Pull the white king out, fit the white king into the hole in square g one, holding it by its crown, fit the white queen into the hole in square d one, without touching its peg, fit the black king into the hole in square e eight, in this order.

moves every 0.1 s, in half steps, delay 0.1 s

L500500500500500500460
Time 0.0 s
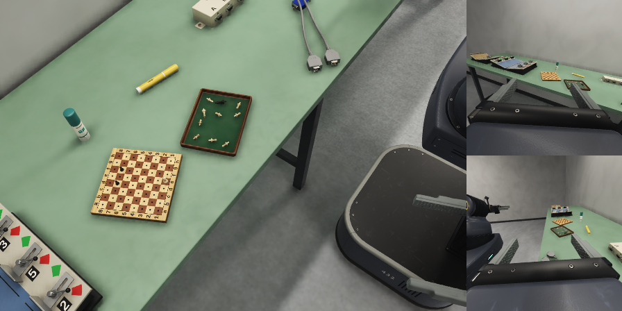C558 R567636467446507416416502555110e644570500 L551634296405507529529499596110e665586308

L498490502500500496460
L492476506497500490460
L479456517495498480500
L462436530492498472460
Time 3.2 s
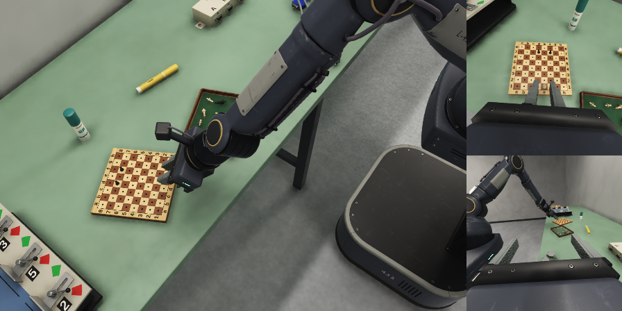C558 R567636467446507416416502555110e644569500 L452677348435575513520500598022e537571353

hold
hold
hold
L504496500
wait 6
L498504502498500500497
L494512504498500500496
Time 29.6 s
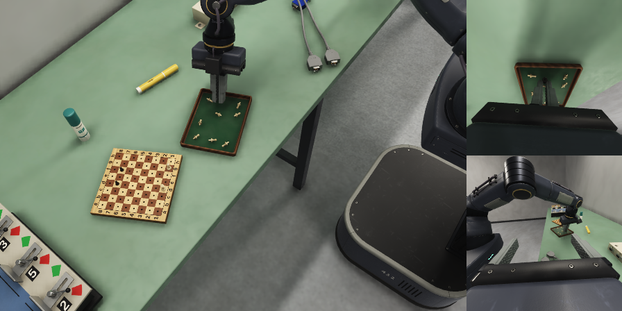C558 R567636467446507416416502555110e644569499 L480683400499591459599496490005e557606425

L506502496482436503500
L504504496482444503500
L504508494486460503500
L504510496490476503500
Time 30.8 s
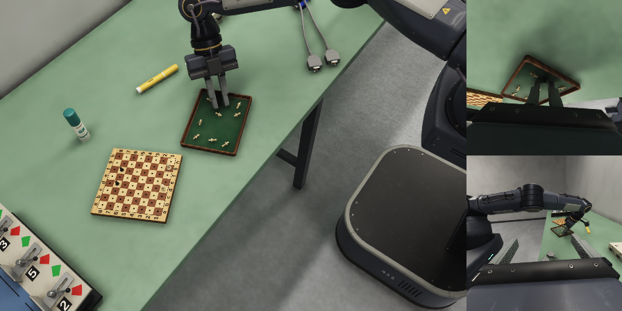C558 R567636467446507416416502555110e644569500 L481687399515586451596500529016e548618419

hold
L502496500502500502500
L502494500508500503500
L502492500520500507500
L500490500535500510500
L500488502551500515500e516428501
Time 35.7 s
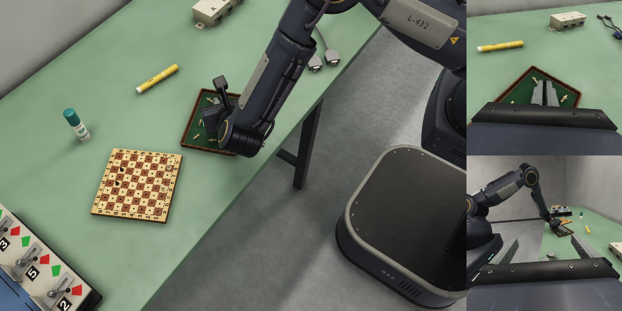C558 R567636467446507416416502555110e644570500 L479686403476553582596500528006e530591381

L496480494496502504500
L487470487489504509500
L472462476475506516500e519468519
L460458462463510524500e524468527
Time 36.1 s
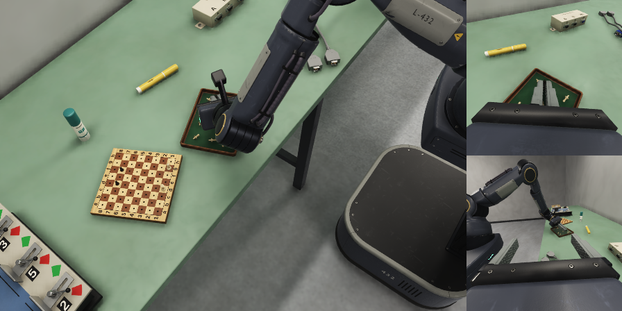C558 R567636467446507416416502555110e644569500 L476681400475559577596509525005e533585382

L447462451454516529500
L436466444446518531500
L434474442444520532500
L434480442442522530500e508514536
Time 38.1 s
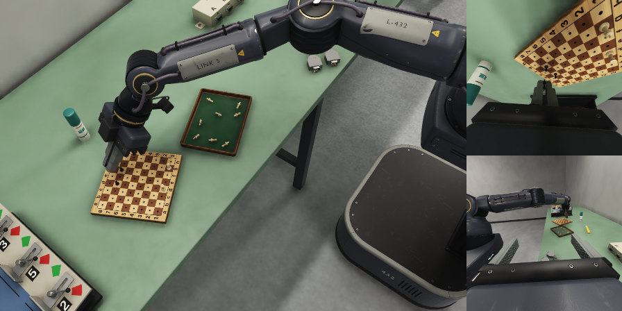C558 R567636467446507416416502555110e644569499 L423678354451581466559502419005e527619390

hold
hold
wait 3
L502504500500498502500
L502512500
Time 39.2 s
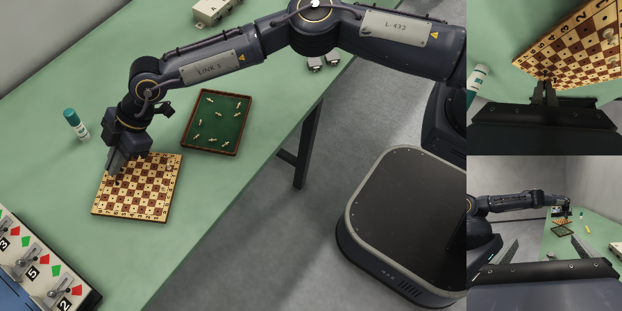C558 R567636467446507416416502555110e644569499 L423682354451580466559502420005e527621390

L502506500
L502504500
hold
hold
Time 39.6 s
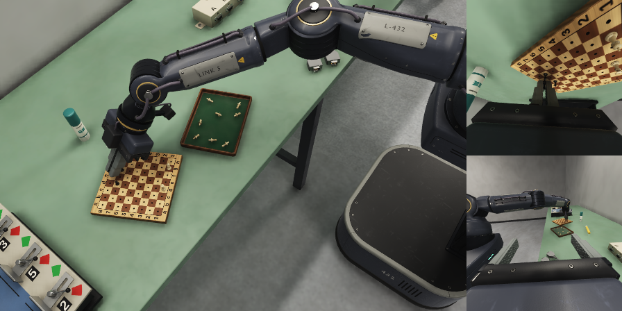C558 R567636467446507416416502555110e644569499 L423683354451580466560502420005e527622390

hold
L502502500500500500509
L502504500
L502506500
hold
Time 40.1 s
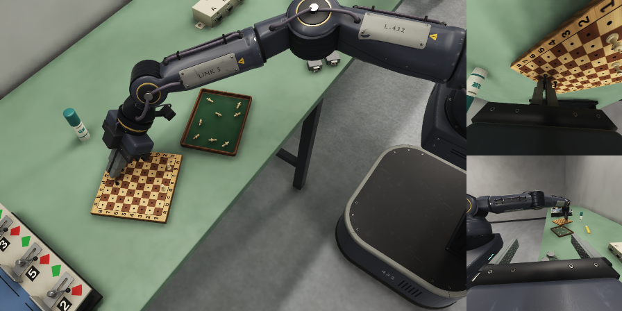C558 R567636467446507416416502555110e644569499 L423684354451580466560502420006e527622389

L502502500
L504502500502500500509
hold
hold
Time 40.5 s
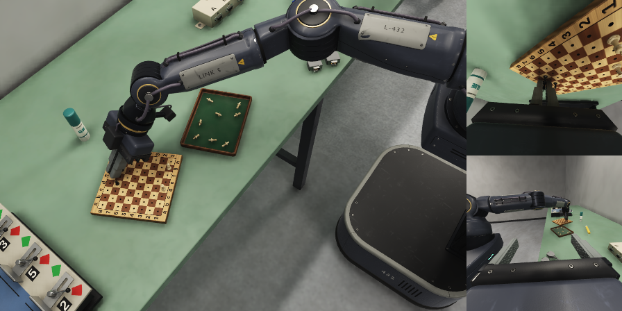C558 R567636467446507416416502555110e644569500 L423684354451580466559503420006e527622390

L502500500500500500500
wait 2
L502498500500500500510
L502498500500500500507
hold
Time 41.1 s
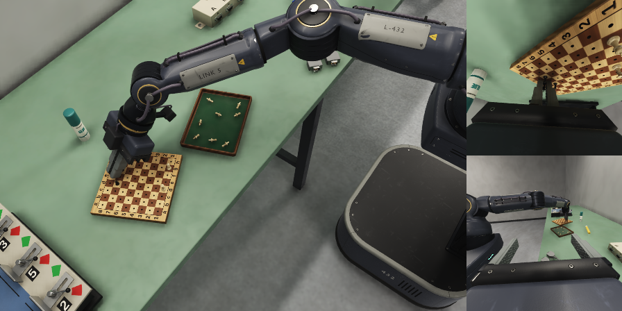C558 R567636467446507416416502555110e644569499 L423684354451580466560502420006e527623390

hold
hold
hold
hold
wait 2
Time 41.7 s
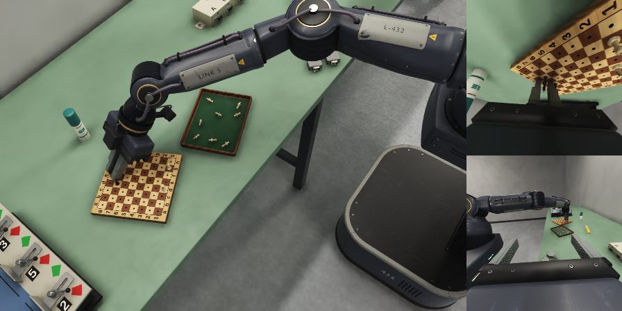C558 R567636467446507416416502555110e644569499 L423684354451580466560503420013e527622390

L504496498
hold
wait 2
L502494500
L502490500
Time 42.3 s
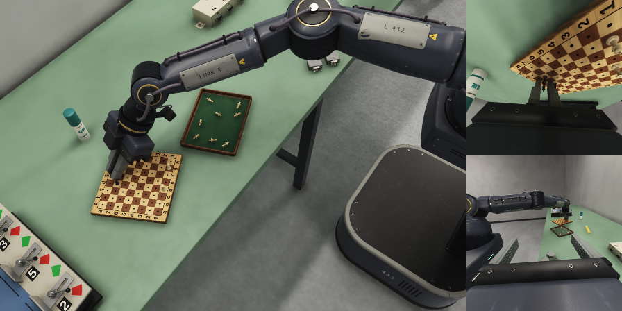C558 R567636467446507416416502555110e644569499 L423684353451580466560503420013e527622390

L502484500
L504478500
L504468500
L508458499500500500527
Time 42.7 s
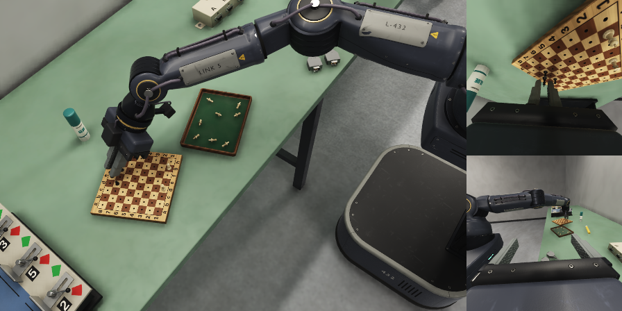C558 R567636467446507416416502555110e644569499 L423678354450580466559503420013e528619391

L518448499e511470521
L530438500e520460535
L544430499e529448544
L554430499
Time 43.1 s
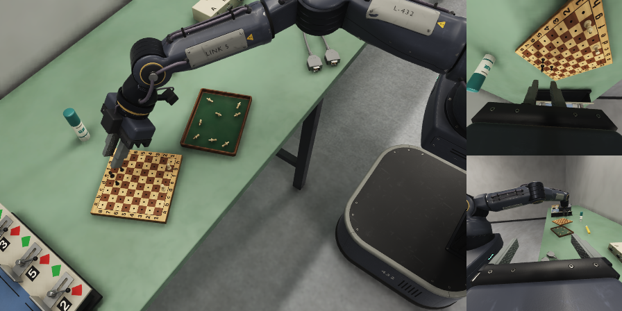C558 R567636467446507416416502555110e644569500 L429667354450580466559503420039e532610398

L558434498
L552446501
L538462500
L524474498
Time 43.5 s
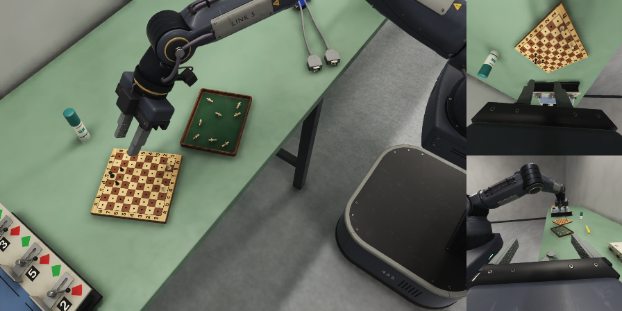C558 R567636467446507416416502555110e644569500 L440655354450580466559503420040e539598405

L512488497
hold
hold
hold
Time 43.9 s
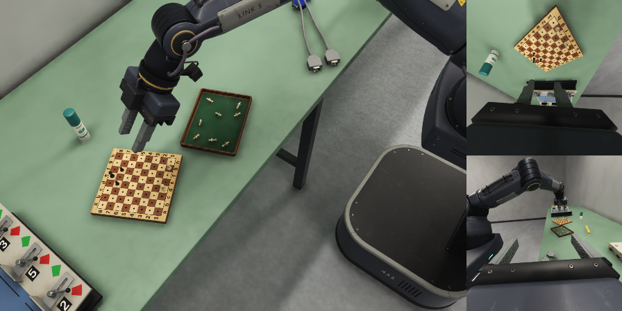C558 R567636467446507416416502555110e644569500 L441654354451580466559502420040e540596406

hold
hold
hold
hold
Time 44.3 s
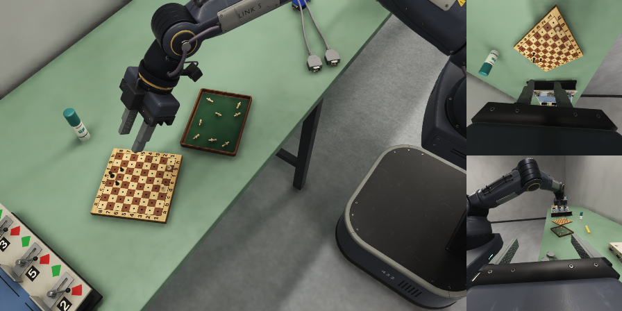C558 R567636467446507416416502555110e644569500 L441654354451580466560502420040e540597406

hold
hold
hold
hold
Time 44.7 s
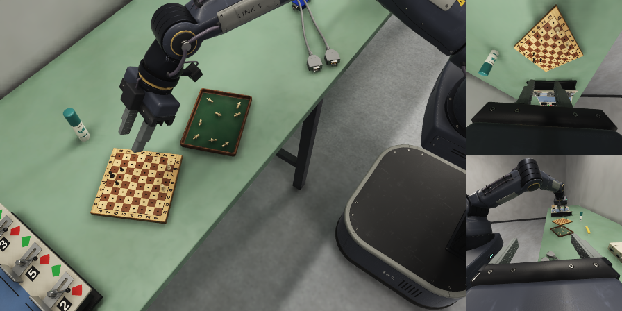C558 R567636467446507416416502555110e644569500 L441654354451580466560502420040e540597406

done
